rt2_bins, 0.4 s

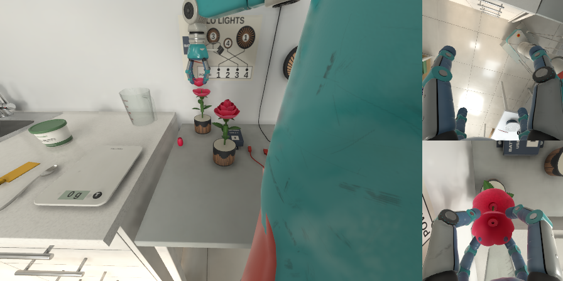R 489 -599 1096, 0 -1 -100, 26 96 -1, 52, tips 0 -32 123, 34 0 123, 0 34 123, -34 0 123. L 412 214 1366, 0 0 -100, 0 -100 0, 126, tips 0 73 123, 73 0 123, 0 -73 123, -73 0 123. Base. Head -59 34. Camera 121 -76 1221, 42 -71 -57, -86 -51 0

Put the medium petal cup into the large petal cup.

0 123 124 118 127 130 128 178 128 128 128 128 128 128 128 128 128 128 128 128 128 128 128 128 128 128 0 128 128 128 128 128 128 128 128 128 128 128 128 128 128 128 128 128
